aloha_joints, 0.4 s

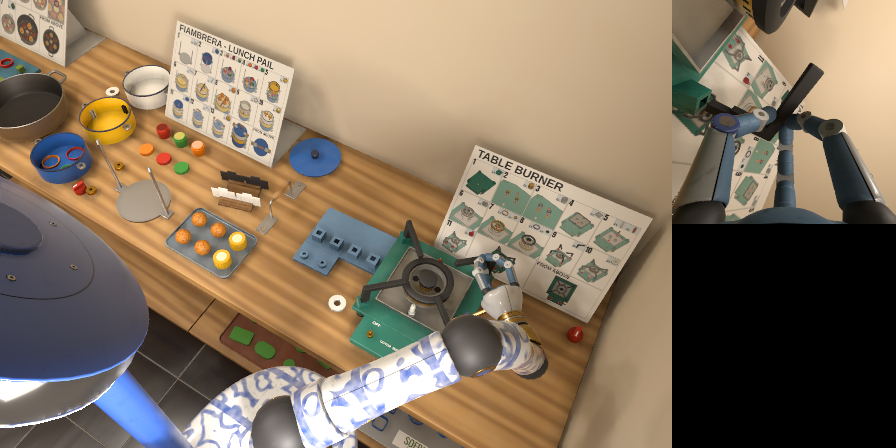R joints 40 60 3 88 94 82 -151, 643 -138 1014, 72 69 -3, 0 5 100, 8, tips 0 -18 146, 4 7 143, -7 7 143. Torso joints 585. Base. Camera -102 -197 2079, 49 31 -81, 54 -84 1
[0.697, 1.055, 0.053, 1.542, 1.643, 1.436, -2.639, 0.05, 0.000, -0.018, 0.146, 0.004, 0.007, 0.143, -0.007, 0.007, 0.143, 0.585, 0.000, 0.000, 0.000]

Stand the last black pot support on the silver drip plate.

[0.697, 1.063, 0.052, 1.534, 1.638, 1.438, -2.644, 0.06, 0.000, 0.006, 0.132, -0.015, -0.009, 0.127, 0.011, -0.007, 0.129, 0.585, 0.000, 0.000, 0.000]
